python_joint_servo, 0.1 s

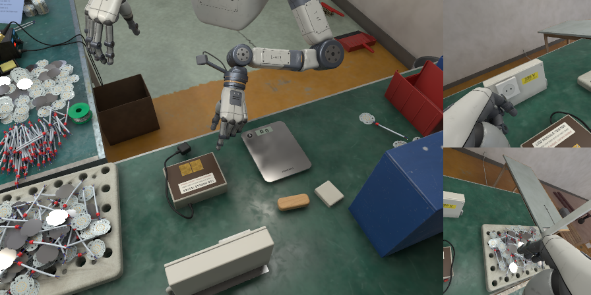R joints 103 35 -75 107 71 -96 68, 467 -77 446, 0 0 -100, 100 0 0, 96, tips 15 -12 123, 21 106 124, 4 106 125, -13 107 122, -28 104 102. L joints 18 42 -43 125 -5 -81 95, 458 151 203, 38 -24 -89, -80 -56 -19, 47, tips 15 -4 124, 15 -89 125, 6 -44 74, -10 -40 66, -22 -39 60. Torso joints 614. Camera 953 409 903, -53 -26 -80, -41 91 -3
right.servo_j([1.795, 0.617, -1.311, 1.872, 1.246, -1.676, 1.195])
right.gripper.move(0.096)
right.move_thumb(0.015, -0.012, 0.123)
right.move_index(0.021, 0.106, 0.124)
right.move_middle(0.004, 0.106, 0.125)
right.move_ring(-0.013, 0.107, 0.122)
right.move_little(-0.028, 0.104, 0.102)
left.servo_j([0.311, 0.726, -0.758, 2.188, -0.082, -1.406, 1.657])
left.gripper.move(0.047)
left.move_thumb(0.015, -0.004, 0.124)
left.move_index(0.015, -0.089, 0.125)
left.move_middle(0.006, -0.044, 0.074)
left.move_ring(-0.010, -0.040, 0.066)
left.move_little(-0.022, -0.039, 0.060)
torso.move(0.614)

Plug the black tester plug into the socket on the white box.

left.servo_j([0.259, 0.507, -0.859, 2.082, -0.354, -1.519, 1.787])
left.move_index(0.016, -0.089, 0.126)
left.move_middle(0.006, -0.044, 0.075)
left.move_ring(-0.010, -0.040, 0.067)
left.move_little(-0.021, -0.039, 0.060)
